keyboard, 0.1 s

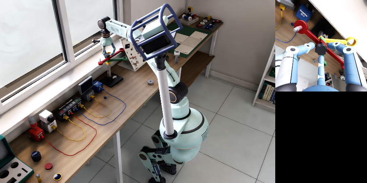R -228 1046 1734, 0 100 1, 38 -1 92, 43, tips 0 -29 147, 25 14 146, -26 15 146. Base. Camera 1309, 0 63 78, 100 0 0

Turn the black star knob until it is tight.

> q6
